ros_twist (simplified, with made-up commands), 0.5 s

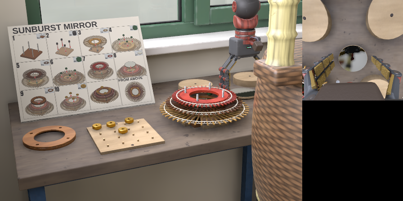R 597 -56 21, 0 0 -100, 11 -99 0, 120. Camera -647 569 474, 92 -23 -33, -25 -97 -3

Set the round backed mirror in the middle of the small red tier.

twist: {linear: {x: -0.006, y: -0.004, z: 0.000}, angular: {x: 0.00, y: 0.01, z: -0.02}}
gripper: {position: 0.083}
